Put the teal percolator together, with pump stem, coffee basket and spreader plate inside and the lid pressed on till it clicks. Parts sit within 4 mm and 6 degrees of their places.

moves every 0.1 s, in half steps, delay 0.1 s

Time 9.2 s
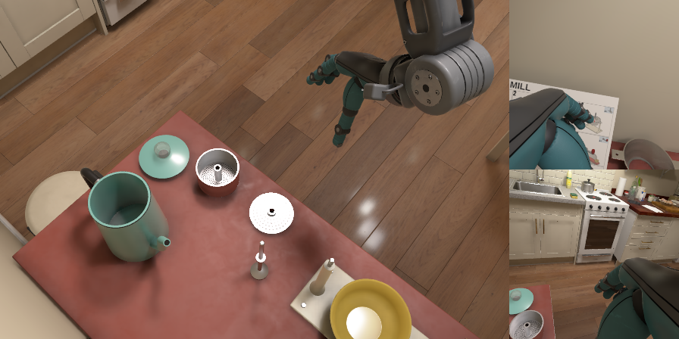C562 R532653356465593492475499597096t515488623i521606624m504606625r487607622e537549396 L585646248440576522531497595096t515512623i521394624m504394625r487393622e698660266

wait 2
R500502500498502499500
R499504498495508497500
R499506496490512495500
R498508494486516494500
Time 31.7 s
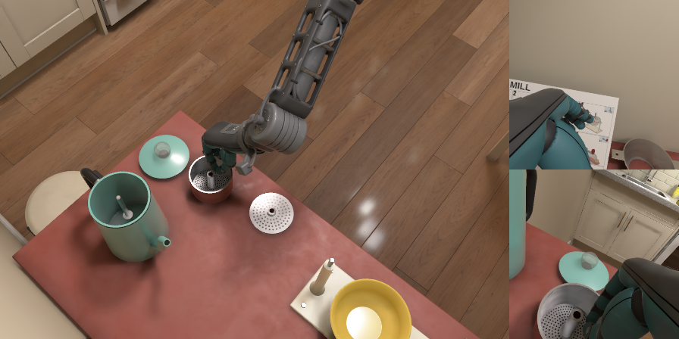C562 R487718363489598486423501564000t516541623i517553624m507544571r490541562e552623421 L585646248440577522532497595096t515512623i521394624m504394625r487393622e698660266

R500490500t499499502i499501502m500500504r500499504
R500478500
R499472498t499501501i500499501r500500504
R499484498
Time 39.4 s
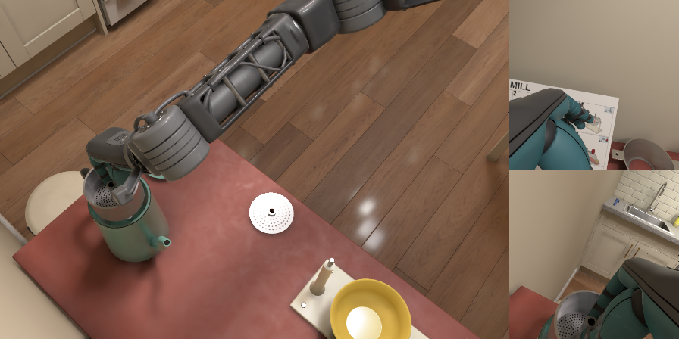C562 R448677332484598488423495564003t515534623i516559625m507545563r490543556e538625388 L585646248440577522532497595096t515512623i521394624m504394625r487393622e698660266

R500502500
hold
hold
R500506500
R500516500
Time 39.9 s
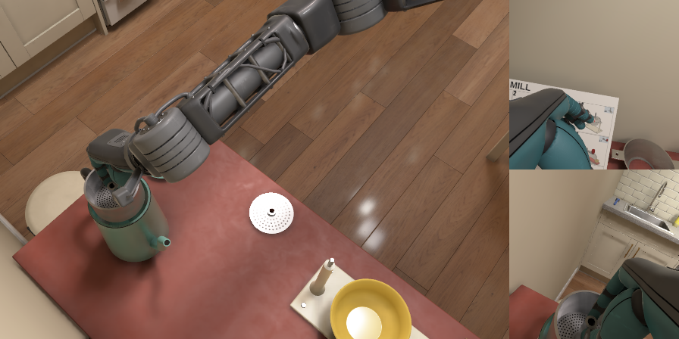C562 R448677332484598488423495564003t515534623i516559625m507545563r490543556e538626388 L585646248440577522532497595096t515512623i521394624m504394625r487393622e698660266

R500526500
R500532500e501504496
R500538500e502504493
R500540500
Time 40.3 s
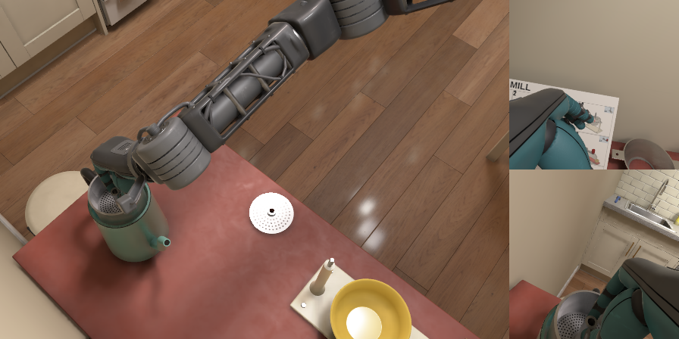C562 R448683332484598489423495564003t515534623i516559625m507545563r490543556e539627387 L585646248440577522531497595096t515512623i521394624m504394625r487393622e698660266

R500538500
R500534500
R500526500
R500522500
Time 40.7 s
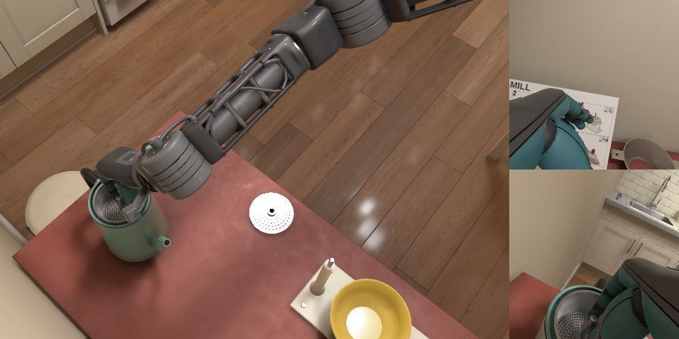C562 R448691332484598488423495564003t515534623i516559625m507545563r490543556e540629385 L585646248440577522532497595096t515512623i521394624m504394625r487393622e698660266

R500516500
R500510500
hold
hold
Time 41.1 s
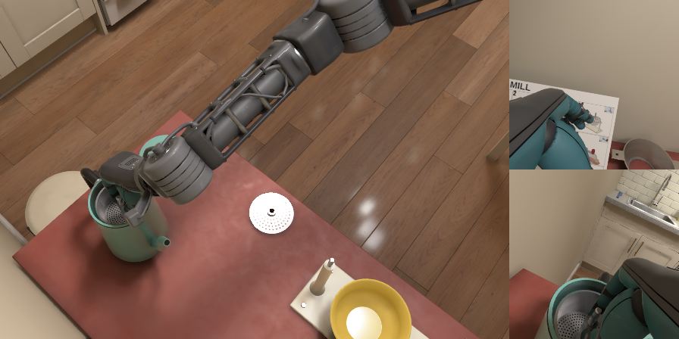C562 R448694333484598488423495564003t515534623i516559625m507545563r490543556e540630384 L585646248440577522532497595096t515512623i521394624m504394625r487393622e698660266

R500502500t501507498i501492497
Rt500502499i500497499
Rt500499500i500501500
Rt500497500i499503500
Rt500497500i499504500
Ri500503500
Ri500503500m500500502r500499503
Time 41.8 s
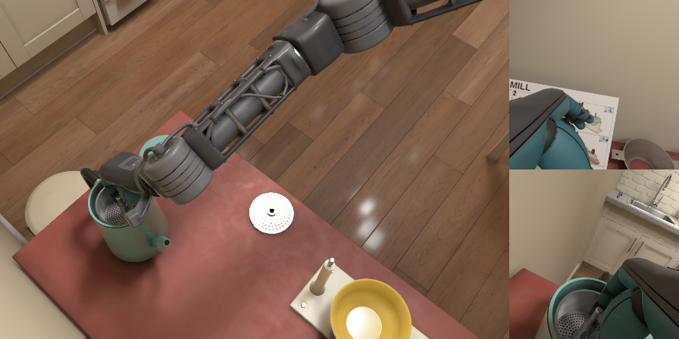C562 R448695333484598488423495564008t515530624i515562625m507545563r490543556e540630383 L585646248440577522532497595096t515512623i521394624m504394625r487393622e698660266

Ri500502500m500497504r500499505
R500498500t500499501m500499507r500499505
R500490500i499501500m500500504r500500504
R501478502i500501500m500500503r500500503
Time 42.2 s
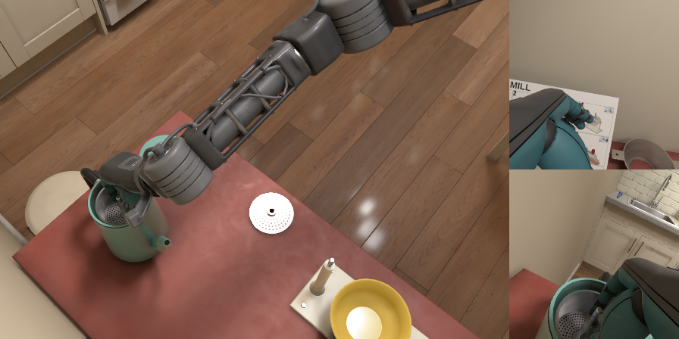C562 R448694332484598488423495564009t515529624i515565625m507542568r490542561e540630383 L585646248440577522532497595096t515512623i521394624m504394625r487393622e698660266

R502464501t500499500m499500502r500499504
R503452503
R506448507m500500502r500499502
R510452507m500500502
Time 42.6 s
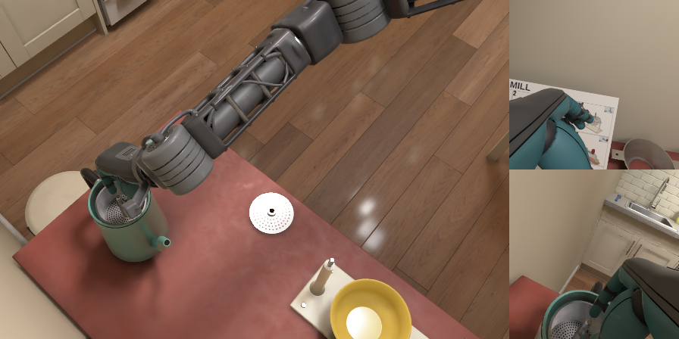C562 R448686333483598488423495564011t515528624i515566625m506543571r490541566e540628387 L585646248440576522532497595096t515512623i521394624m504394625r487393622e698660266

R512464507500500500500m500500502
R510476505m500501502
R505490503
R501498502
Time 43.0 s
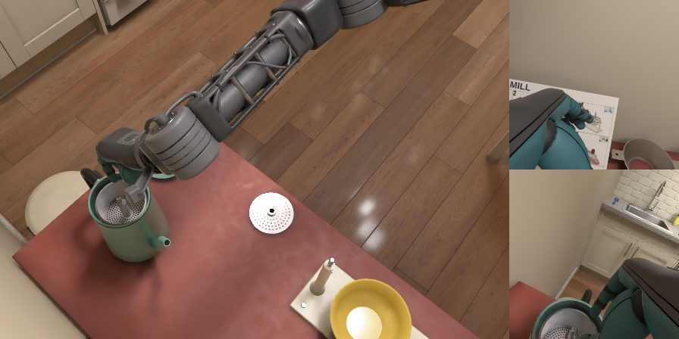C562 R451679334483598488423494564012t515528624i515566625m506543573r490540566e539626392 L585646248440576522532497595096t515512623i521394624m504394625r487393622e698660266

hold
hold
R509496504t500497500i499502500
R523494506498500501500
R539498512497500503500i500502500e506490544
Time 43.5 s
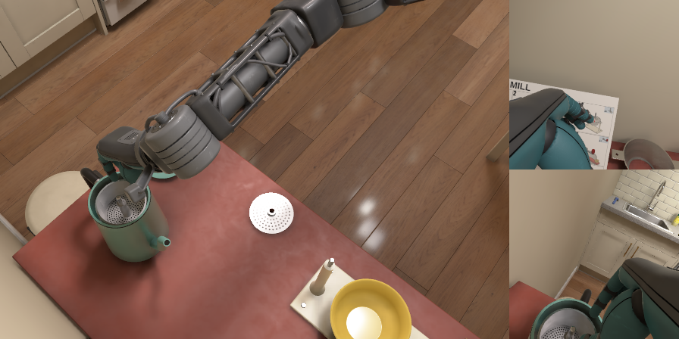C562 R451679334483598488423495564012t515528624i515566625m506543574r490540566e539626393 L585646248440577522532497595096t515512623i521394624m504394625r487393622e698660266

R554508516497500503500e510488555
R573520521495500504500
R586528523491500505500
R591536526487498506500
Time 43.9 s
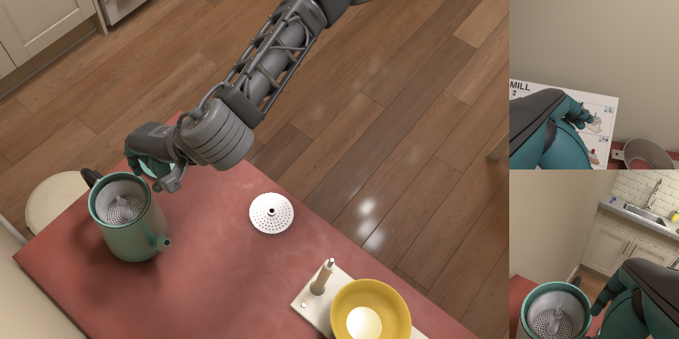C562 R463680338481597485423494564016t514525624i515568625m506544574r490540566e542624404 L585646248440576522532497595096t515512623i521394624m504394625r487393622e698660266

R591542526485498506500
R593546526484500509500
R593548526484500509500e518468549
R591550526484500509500
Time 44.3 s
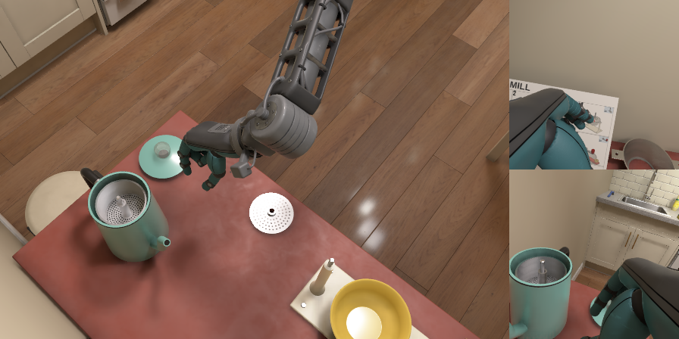C562 R483688343475593475423496564016t514525624i515568625m506544574r490540566e547618419 L585646248440576522532497595096t515512623i521394624m504394625r487393622e698660266

R588552525482500509500
R588556525484500509500
R586558523486498508500
R576556518489498505500e558546527
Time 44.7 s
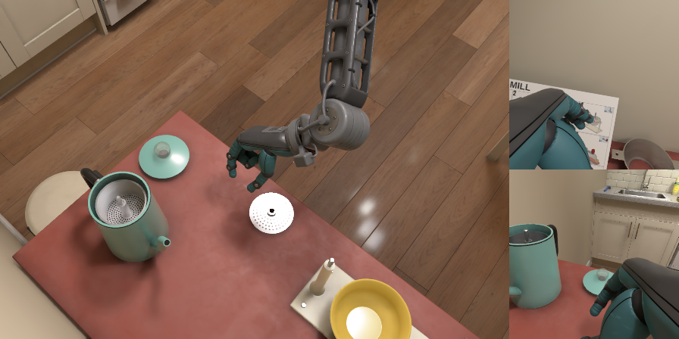C562 R502699348468588464423499564016t514525624i515568625m506544574r490540566e553616427 L585646248440577522532497595096t515512623i521394624m504394625r487393622e698660266

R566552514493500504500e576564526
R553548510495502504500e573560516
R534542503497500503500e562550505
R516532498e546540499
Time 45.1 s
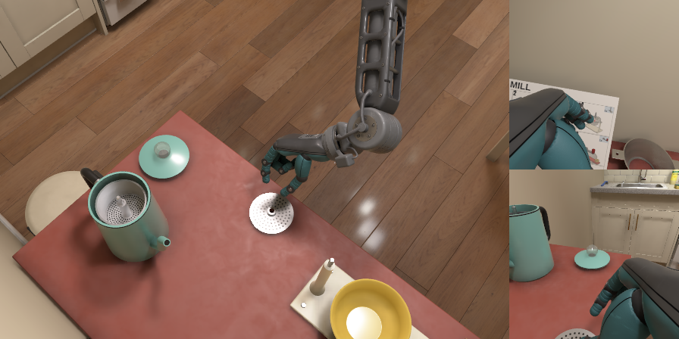C562 R516709350466584458423500564016t514525624i515568625m506544574r490540566e566627431 L586646248440577522532497595096t515512623i521394624m504394625r487393622e698660266

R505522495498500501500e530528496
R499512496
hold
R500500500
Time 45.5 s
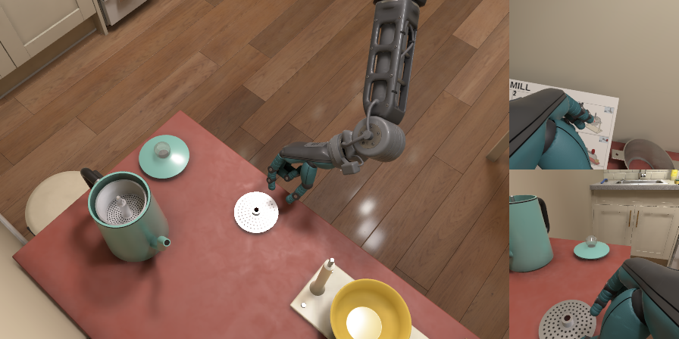C562 R519716349465583457423500564016t514525624i515568625m506544574r490540566e574633431 L585646248440576522532497595096t515512623i521394624m504394625r487393622e698660266

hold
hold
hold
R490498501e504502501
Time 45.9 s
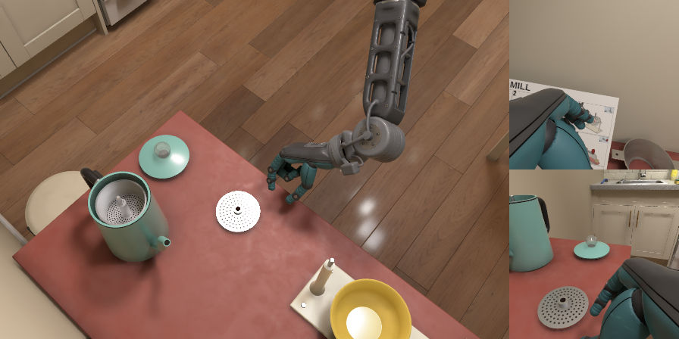C562 R519716349465583457423500564016t514525624i515568625m506544574r490540566e574633431 L585646248440577522532497595096t515512623i521394624m504394625r487393622e698660266

R478494502e507504502
R468486505e507502502
R458480506
R452482507
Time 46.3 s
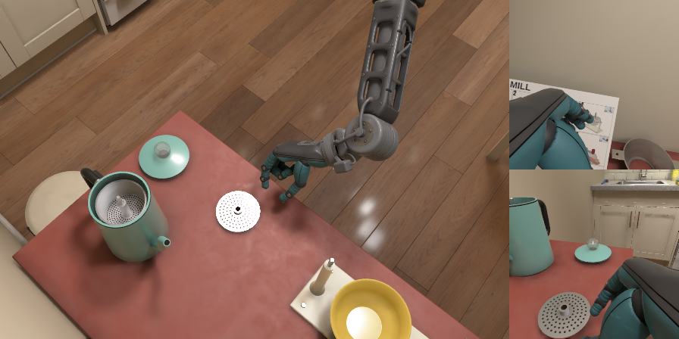C562 R516715350465583457423500564016t514525624i515568625m506544574r490540566e575634431 L585646248440577522532497595096t515512623i521394624m504394625r487393622e698660266

R452488506
R461502501
R467516495
R479520493
